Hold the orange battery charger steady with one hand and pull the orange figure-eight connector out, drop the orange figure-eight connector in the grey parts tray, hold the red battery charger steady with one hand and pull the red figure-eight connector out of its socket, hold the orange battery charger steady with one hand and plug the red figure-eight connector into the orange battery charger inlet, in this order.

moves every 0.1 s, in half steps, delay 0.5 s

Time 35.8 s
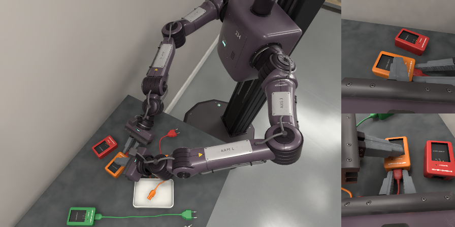C556 R464713338456565438418500558019e507662456 L455708330422555531539504592000e581642319

hold
L510538501
hold
R499500501500500500500
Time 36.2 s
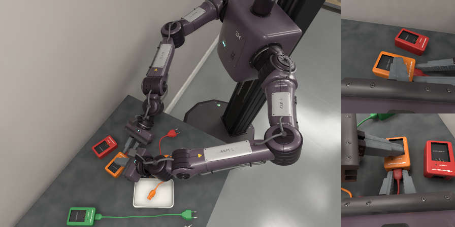C556 R464713338455564437419500558019e506662457 L455708330423555532540502591000e580642319

hold
L511538502
R500500503
hold
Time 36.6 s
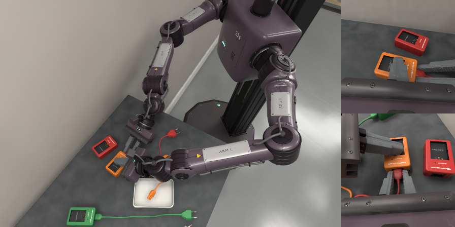C556 R464713339455563437419500558019e505662459 L455708330424555533541502591000e579642319

R500500503500500500515
hold
hold
hold
